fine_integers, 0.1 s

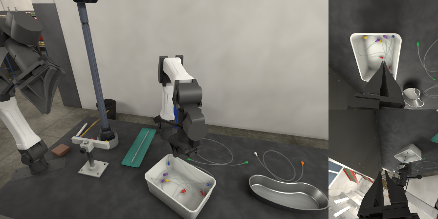R 280 -144 375, 65 39 -65, -76 38 -53, 11. L 343 215 144, 8 -6 -99, -27 96 -8, 1. Camera 777 -7 602, -81 33 -49, 38 92 0
27997,-14429,37468,-13928,18090,-1172,1131,34284,21482,14400,-4210,30361,-1090,144

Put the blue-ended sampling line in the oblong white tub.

28012,-14416,37447,-13928,18113,-1165,1132,33319,19729,12894,-3892,30670,-1000,0
